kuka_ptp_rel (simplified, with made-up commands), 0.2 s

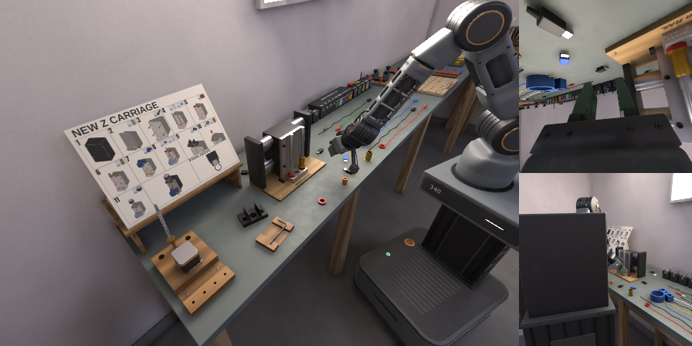R joints 38 28 123 -84 34 134, 343 -351 103, -6 -65 -75, 99 -11 1, 33. Torso joints 479. Base. Camera 921 276 637, -29 -74 -61, -90 42 -8

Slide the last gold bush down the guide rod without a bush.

PTP_REL {A1 1.68, A2 -1.98, A3 2.53, A4 4.57, A5 2.85, A6 1.16}
GRIP(35.8)
